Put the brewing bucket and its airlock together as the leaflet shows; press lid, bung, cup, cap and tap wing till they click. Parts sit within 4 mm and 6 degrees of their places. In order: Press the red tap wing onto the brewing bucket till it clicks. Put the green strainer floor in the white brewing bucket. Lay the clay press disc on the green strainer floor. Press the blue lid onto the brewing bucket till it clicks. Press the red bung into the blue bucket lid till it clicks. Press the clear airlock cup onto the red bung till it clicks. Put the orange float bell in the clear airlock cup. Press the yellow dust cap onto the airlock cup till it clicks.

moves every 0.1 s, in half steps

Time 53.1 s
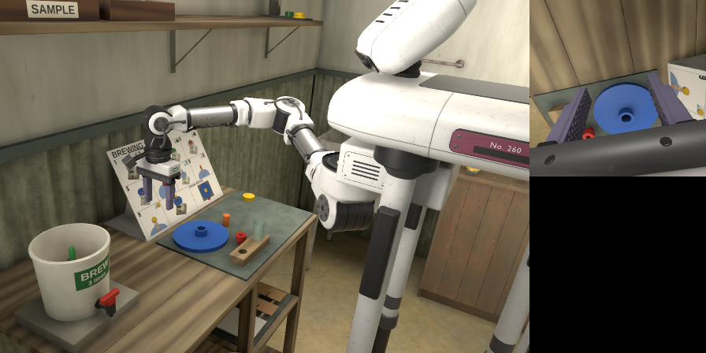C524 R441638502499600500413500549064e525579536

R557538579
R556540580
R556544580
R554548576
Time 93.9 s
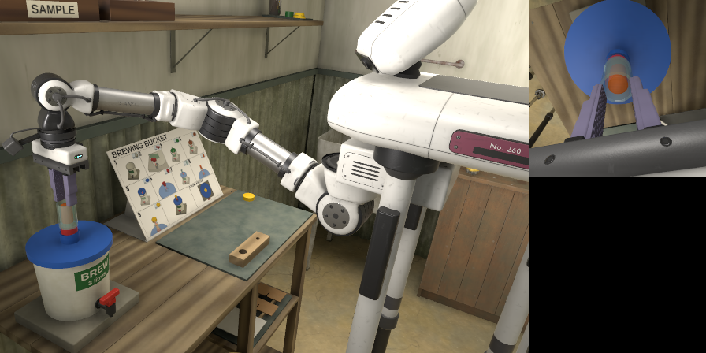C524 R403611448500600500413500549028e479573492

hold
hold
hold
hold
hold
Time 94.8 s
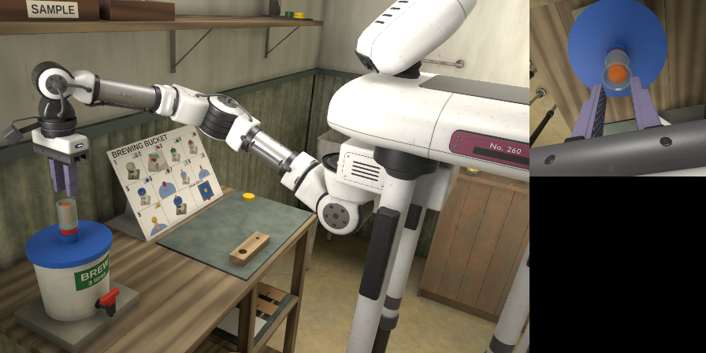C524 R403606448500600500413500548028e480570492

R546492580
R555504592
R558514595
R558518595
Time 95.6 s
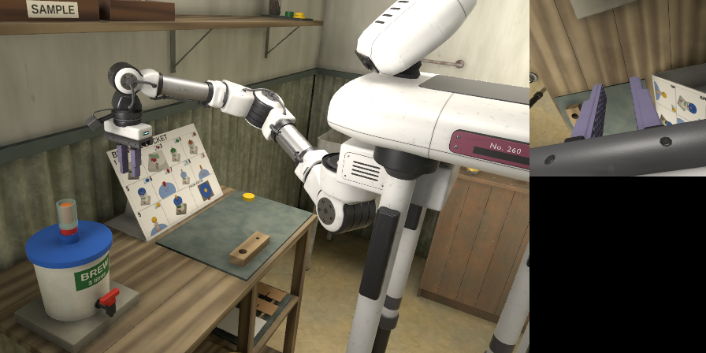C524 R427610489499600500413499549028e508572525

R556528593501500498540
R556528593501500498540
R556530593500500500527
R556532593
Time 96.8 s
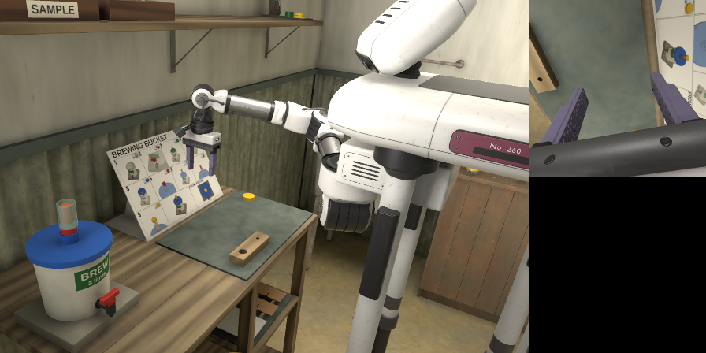C524 R463631549500600500413500548070e552588544

R553538591
R554540589
R556540590
R555540592
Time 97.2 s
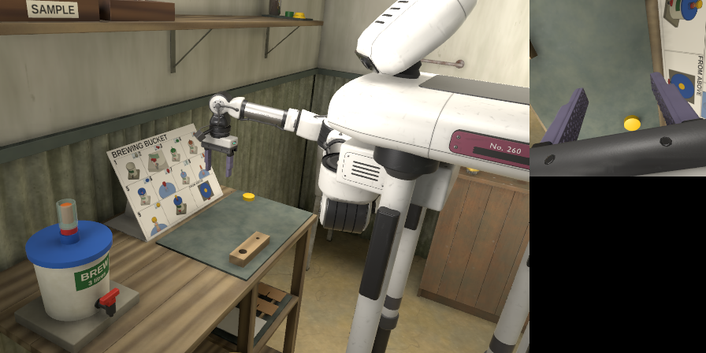C524 R473639566500600500413500548070e561594544

R553542591
R553544588
R553546588
R553546588
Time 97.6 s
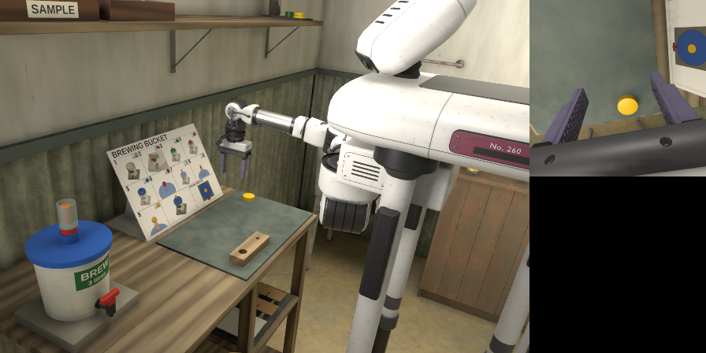C524 R485648586500600500413500548070e565599545

R551550587
R551554584
R545558575
R535560561
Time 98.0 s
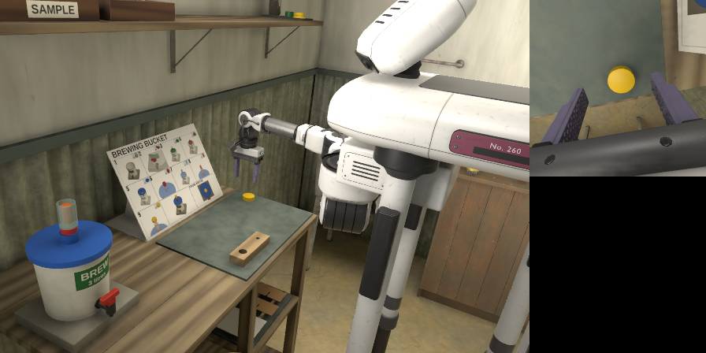C524 R497661606500600499413500549070e564605545

R520554536
R506542515
R500524503
hold
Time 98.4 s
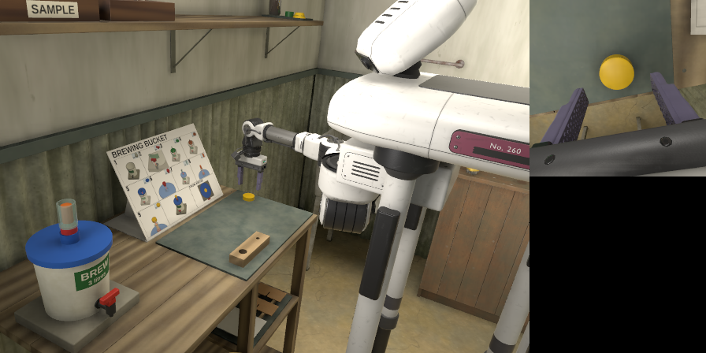C524 R500670611500600500413500548070e562609545

hold
hold
R501516498
R501536498
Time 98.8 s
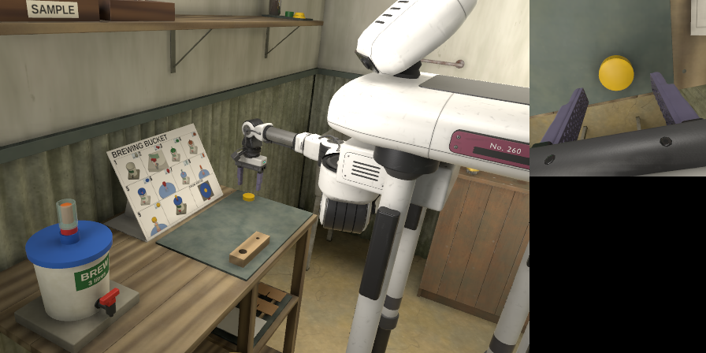C524 R500670611500600500413500548070e562610545

R501546498
R501546498
R501536498
R500522500500500500460
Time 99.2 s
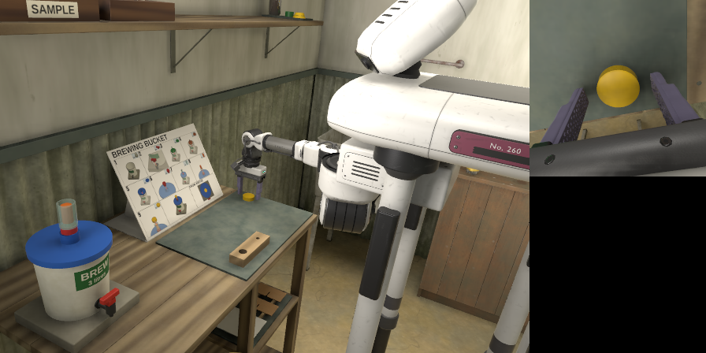C524 R500680610500600500413500549070e562614545

R500512500500500500460
R500506500500500500460
R500502500500500500460
R500498500500500500460
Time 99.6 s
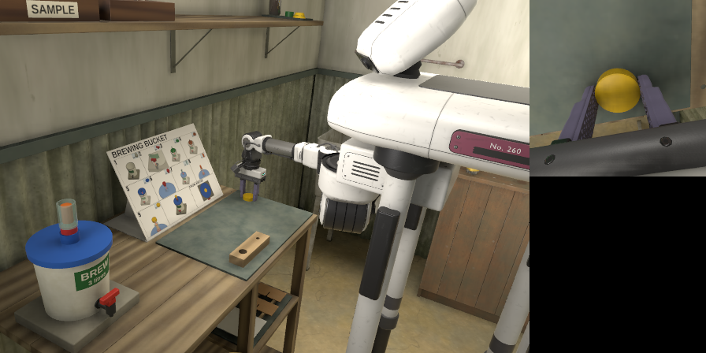C524 R500682610500600500413500549045e562615545

R500498500500500500490
R500500500500500500490
R500500500500500500490
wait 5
R498478499
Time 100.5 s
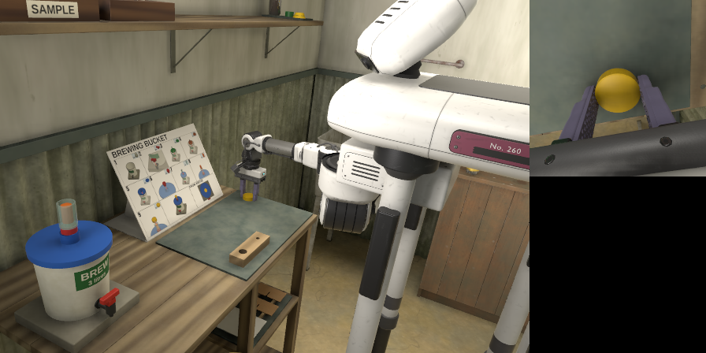C524 R500682610500600500413500549045e562615545

R495456493
R482438471
R468434447
R458434431
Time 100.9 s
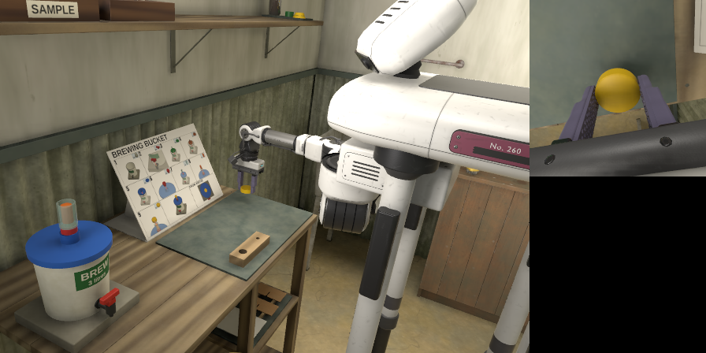C524 R497670604500600500413500549045e565609545

R454440423
R452444419e507476498
R449446416e494480501
R448450415
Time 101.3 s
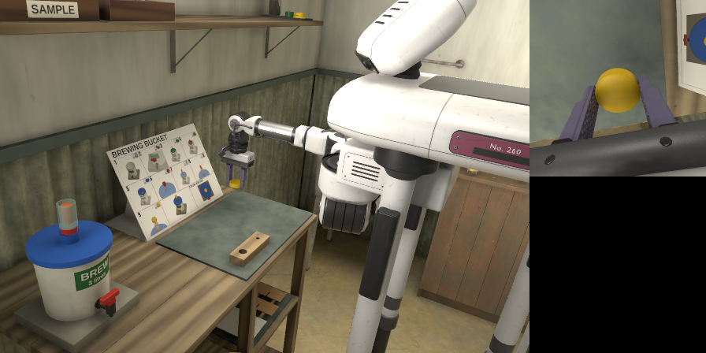C524 R486658587500600501413500549045e566603545

R448450415
R449452416
R450454415
R449456413
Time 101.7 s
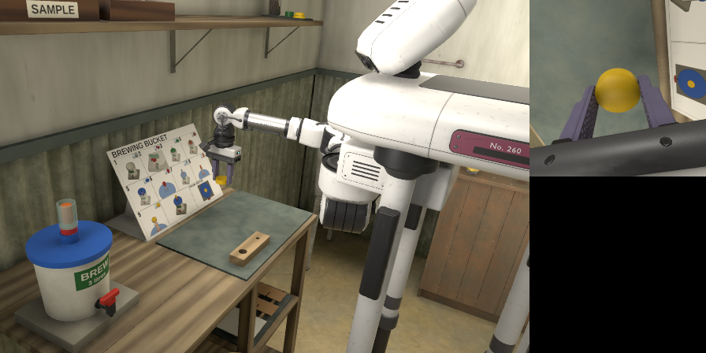C524 R475647569500600501413500549045e562597545

R447456412
R446456414
R446458414
R447460412
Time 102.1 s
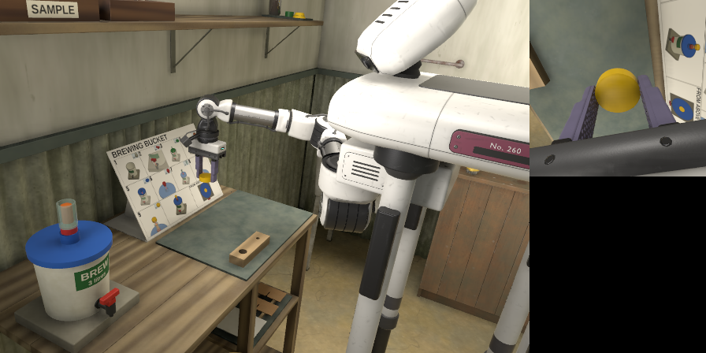C524 R464638550500600500413500549045e553591544

R447460412
R447460412
R447460412
R447460412
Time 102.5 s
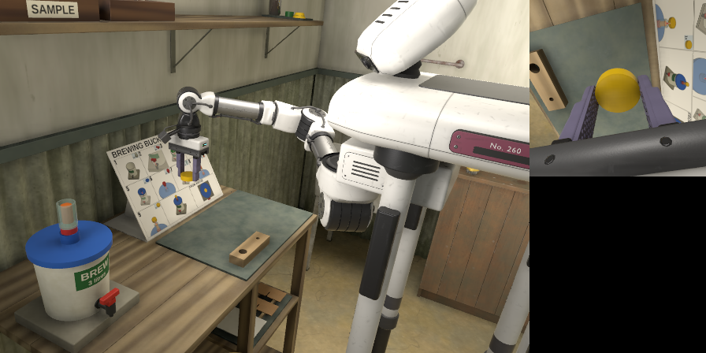C524 R453629531500600501413500549045e541586542

R447462412
R447464412
R446464411
R446464411
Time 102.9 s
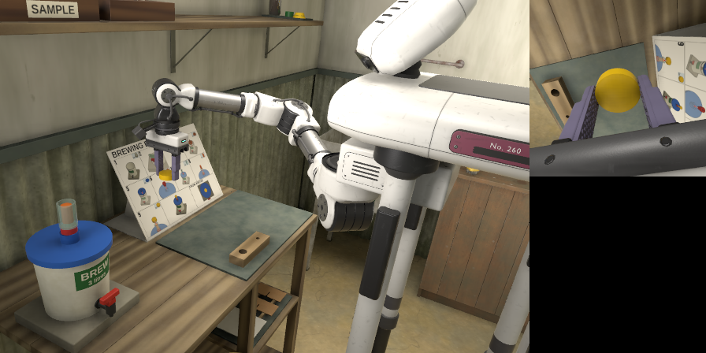C524 R441621512500600500413500549045e526580537

R446466411
R446468411
R444468410
R444468410
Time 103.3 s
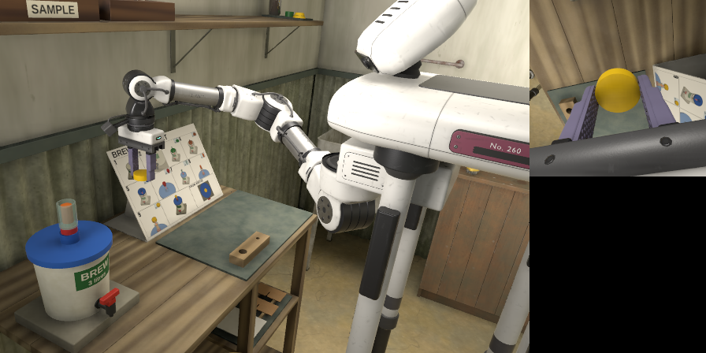C524 R429614492500600500413500549045e510575527

R446470411500500500500
R446472411
R445476408
R444478407
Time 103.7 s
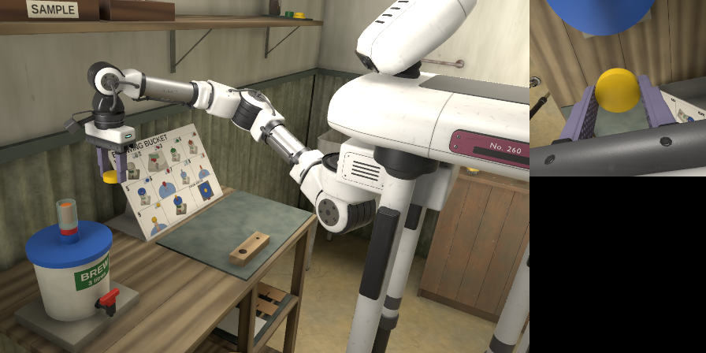C524 R418608472500600500413500549045e495571513

R443480408
R446488411
R451498417
R461504436
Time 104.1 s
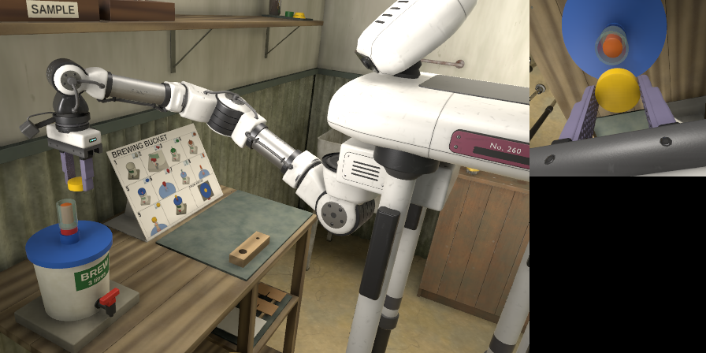C524 R408605455500600500413500549045e482571496

R474508459
R488506480
hold
hold
